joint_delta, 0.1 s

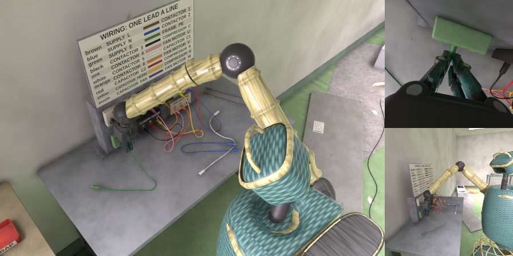R joints 135 0 40 93 -44 -48 53, 766 118 73, 18 2 -98, 9 -100 -1, 10. Torso joints 458. Base. Camera -189 483 1193, 55 -42 -72, -61 -79 0

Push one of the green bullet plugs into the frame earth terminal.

R503500500502502500505510 B500500500
